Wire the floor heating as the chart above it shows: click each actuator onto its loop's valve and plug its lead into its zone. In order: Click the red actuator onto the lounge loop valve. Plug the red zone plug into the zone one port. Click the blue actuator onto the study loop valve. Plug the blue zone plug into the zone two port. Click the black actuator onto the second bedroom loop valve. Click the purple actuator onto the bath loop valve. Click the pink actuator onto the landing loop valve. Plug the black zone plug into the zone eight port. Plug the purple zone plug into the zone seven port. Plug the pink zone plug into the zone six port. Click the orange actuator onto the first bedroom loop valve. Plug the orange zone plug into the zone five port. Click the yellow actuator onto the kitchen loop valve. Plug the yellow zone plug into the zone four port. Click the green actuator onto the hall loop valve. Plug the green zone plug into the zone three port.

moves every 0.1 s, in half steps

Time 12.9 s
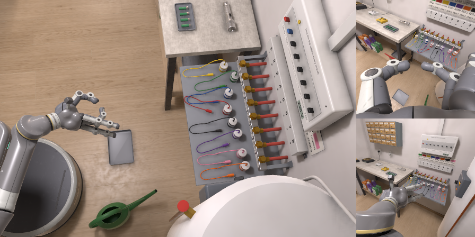C571 R448814364577540550558491419025t500475658i530625657m500523660r470625657e371781234

R496512479504512511500e503520495
R496512483504512509500e505516497
R495512485503510507500e504514499
R497510487501508506500e504512499
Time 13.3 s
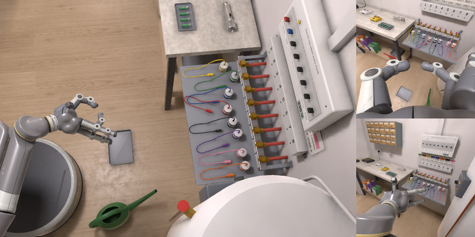C571 R447817359578545544550497414025t500475658i530625657m500523660r470625657e371785233

R497508487501508506500e503510497
R496506489501506504500e500508498
R498504491502506502500e500504498
R497504493502504502500e502504502
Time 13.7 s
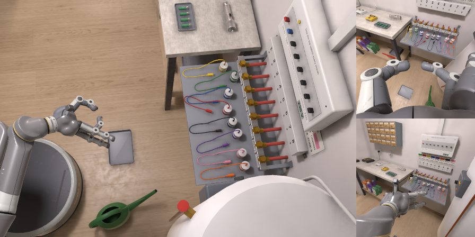C571 R447818357579546541546500411025t500475658i530625657m500523660r470625657e372787232

Re500502500
hold
hold
B500500501
B500500506
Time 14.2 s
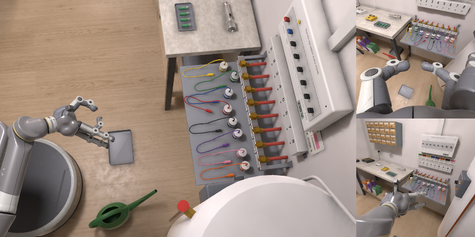C571 R447818357578547541546500411025t500475658i530625657m500523660r470625657e372788232

B500500514
B500500524
R500500502 B500500533
B500500541
